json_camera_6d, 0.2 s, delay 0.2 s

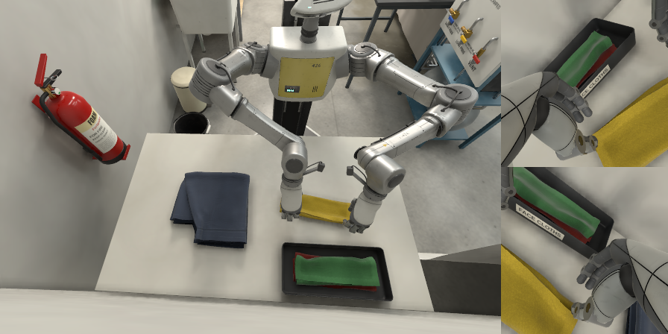R 153 141 856, 8 29 95, -9 95 -29, 30, tips 15 28 134, 25 74 135, 6 74 135, -11 74 131. L 350 172 829, 8 29 95, 30 -92 26, 30, tips 15 -28 134, 25 -74 136, 6 -74 135, -12 -74 132. Base. Camera 919, -4 -49 -87
{"right": {"position": [0.153, 0.141, 0.856], "rotation": [0.992, 0.067, -0.107, -0.095, 0.954, -0.286], "gripper": 0.030, "thumb": [0.015, 0.028, 0.134], "index": [0.025, 0.074, 0.135], "middle": [0.006, 0.074, 0.135], "ring": [-0.011, 0.074, 0.131]}, "left": {"position": [0.350, 0.172, 0.829], "rotation": [-0.950, -0.265, 0.165, 0.301, -0.918, 0.257], "gripper": 0.030, "thumb": [0.015, -0.028, 0.134], "index": [0.025, -0.074, 0.136], "middle": [0.006, -0.074, 0.135], "ring": [-0.012, -0.074, 0.132]}, "base": [0.000, 0.000, 0.000]}

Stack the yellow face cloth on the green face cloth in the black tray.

{"right": {"position": [0.156, 0.137, 0.860], "rotation": [0.992, 0.068, -0.103, -0.098, 0.941, -0.324], "gripper": 0.035, "thumb": [0.014, 0.024, 0.134], "index": [0.025, 0.078, 0.135], "middle": [0.006, 0.077, 0.135], "ring": [-0.011, 0.078, 0.131]}, "left": {"position": [0.351, 0.168, 0.834], "rotation": [-0.950, -0.267, 0.165, 0.305, -0.908, 0.289], "gripper": 0.035, "thumb": [0.014, -0.024, 0.134], "index": [0.025, -0.077, 0.136], "middle": [0.006, -0.078, 0.135], "ring": [-0.012, -0.077, 0.132]}, "base": [0.000, 0.000, 0.000]}
